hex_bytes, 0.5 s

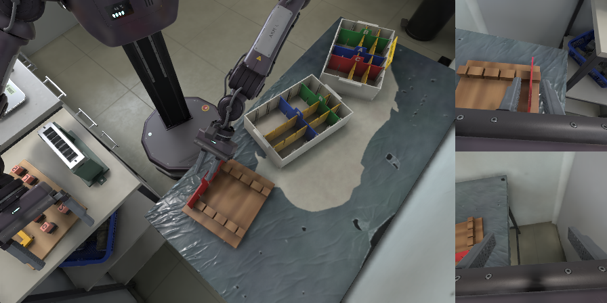R -370 536 47, 55 63 -55, -71 1 -70, 110. L -107 691 248, -42 63 -65, -84 1 55, 30. Base. Camera 825, -5 91 41, 100 5 0

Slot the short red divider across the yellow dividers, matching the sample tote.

8008008008008008000007E27F87FD800800800B99800800800
